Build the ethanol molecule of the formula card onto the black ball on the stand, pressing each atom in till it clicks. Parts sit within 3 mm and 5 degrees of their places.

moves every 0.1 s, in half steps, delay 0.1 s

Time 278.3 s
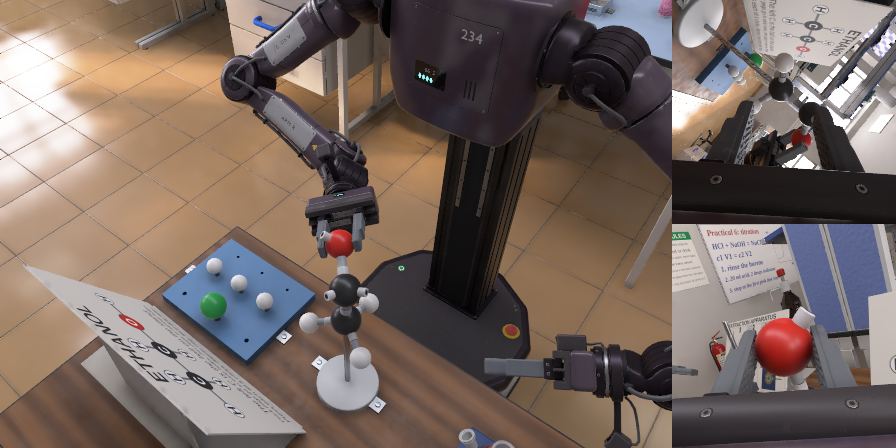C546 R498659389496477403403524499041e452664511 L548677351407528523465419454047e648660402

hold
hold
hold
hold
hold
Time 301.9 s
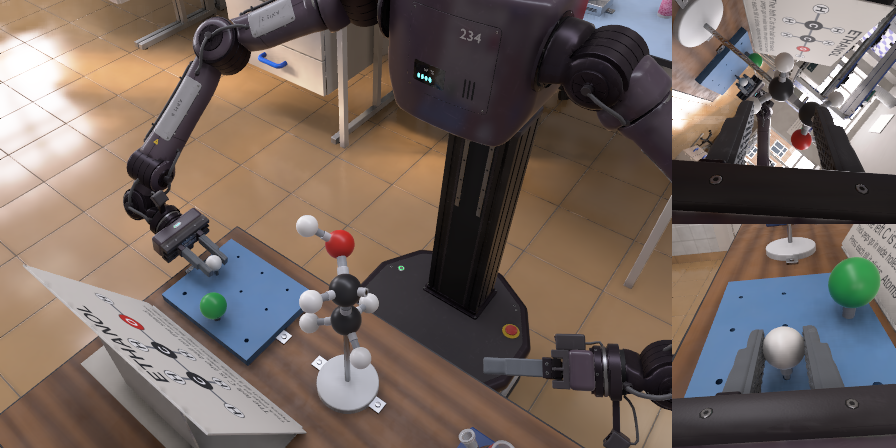C546 R437719433575526439437500422030e441645513 L548677351407528523465419454047e648660402

R531434525502502510500
R547420526503502516500e500430591
R563406522505502519500e512424595
R575404511508504521500
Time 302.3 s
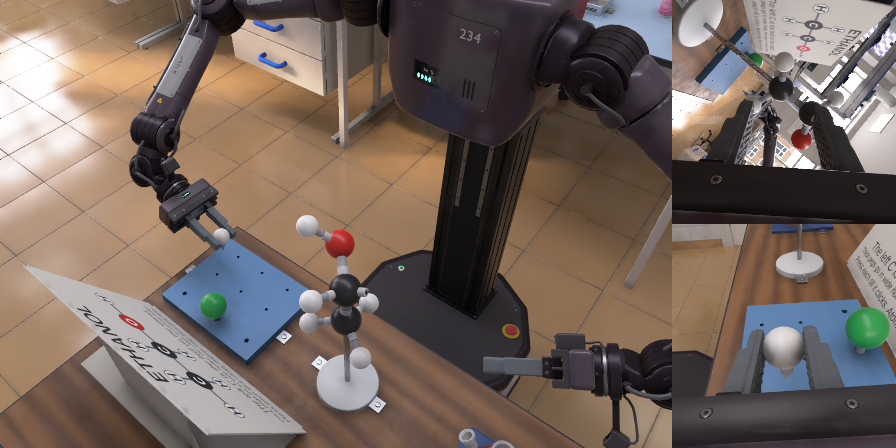C546 R445703437571534438436495423030e440632530 L548677351407528523465418454047e648660402

R582408502508504521500
R583410490506504523500
R584414479506504525500
R587418473508504525500
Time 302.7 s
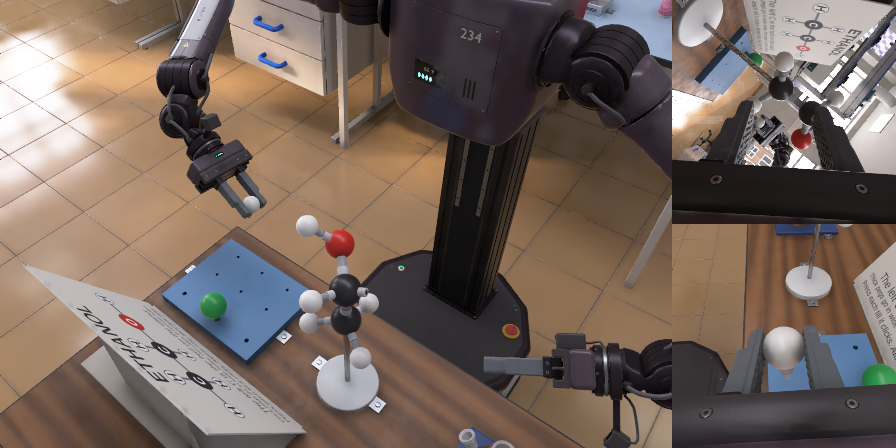C546 R462684436561550438434488426030e446622548 L548677351407528523465418454047e648659402

R588422467508504525500
R587426461508504525500
R588430454507504527500
R587434449507504527500e461466405
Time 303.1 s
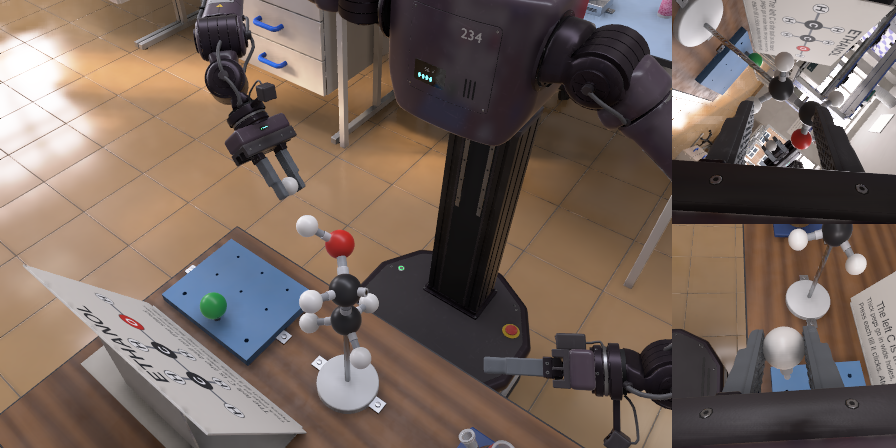C546 R481667428547564440435480427030e445619548 L548677351407528523465418454047e648659402

R585438443509504529500e459450367
R582444435509506529500e474432336
R581448431509506531500
R577454426509506531500
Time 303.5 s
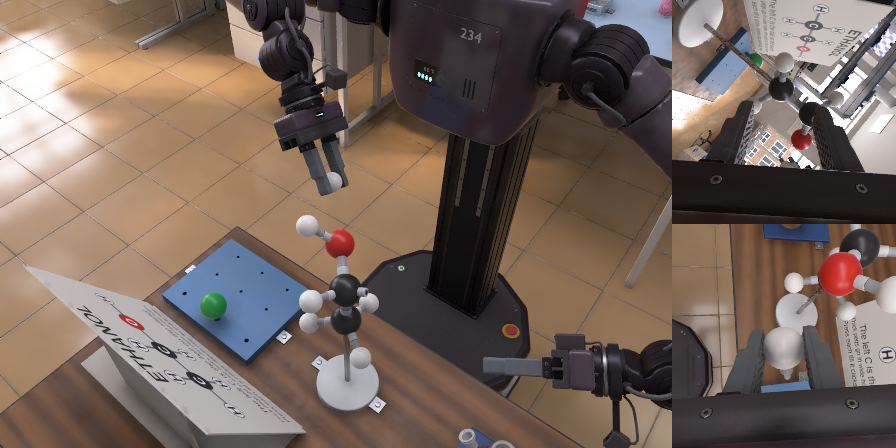C546 R499654414529577443437470428030e438609521 L548677351407528523465419454047e648659402

R572462423507506531500
R562474414508506533500e586414339
R553486408510506533500e614406363
R530508402510508533500e622426386
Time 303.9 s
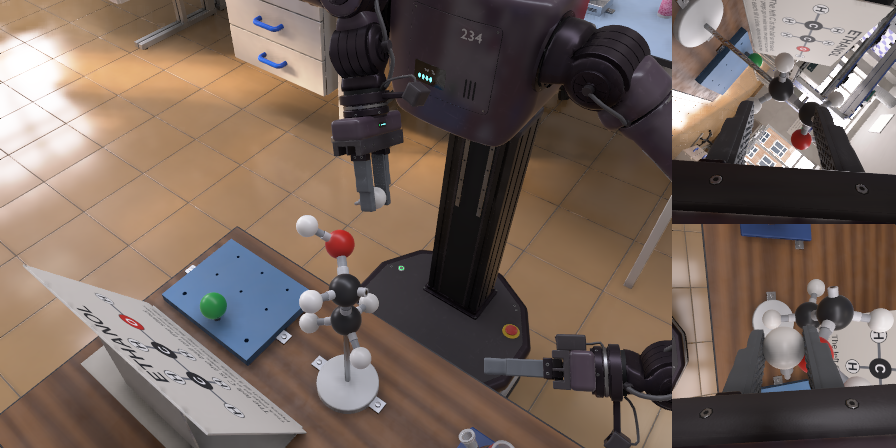C546 R514647396507585448443461428030e449589483 L548677351407528523465419454047e648659402

R501530398508506535500e615466399
R482540418507504527500e582498425
R473538448503502516500
R476526478501500506500
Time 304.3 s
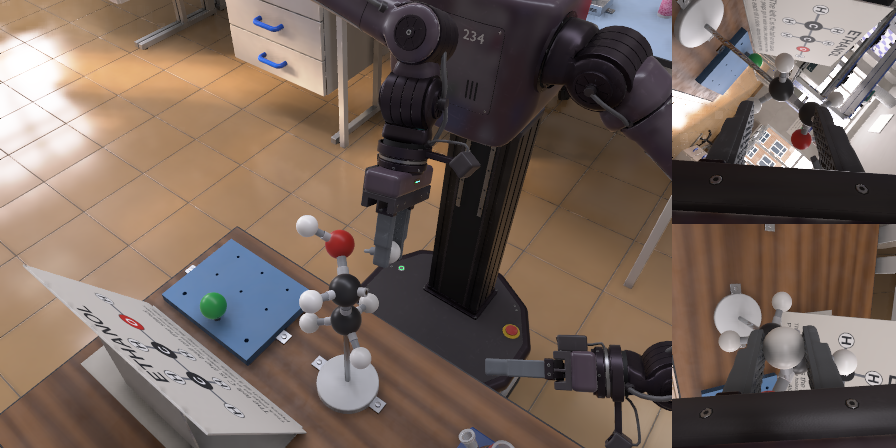C546 R514653375485587454449453428030e473579462 L548677350407528523465419454047e648660402

R487510496500500502500
hold
hold
hold
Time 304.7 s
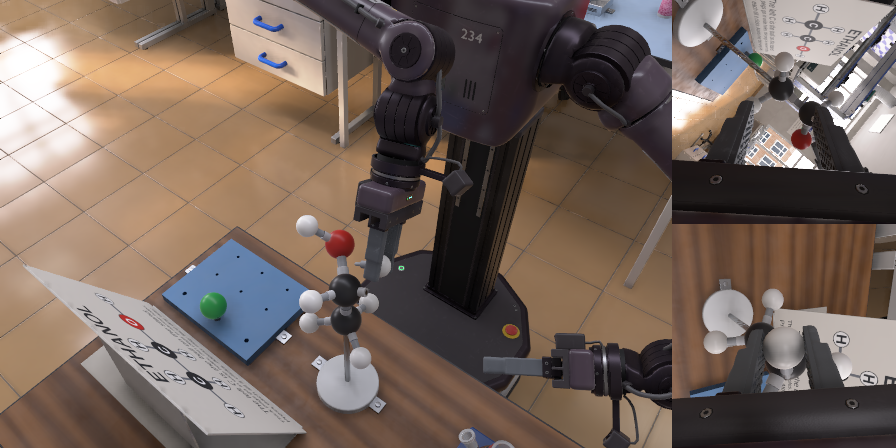C546 R512656374483587454450452428030e475581459 L548677351407528523465418454047e648660402

hold
hold
R499500506
hold
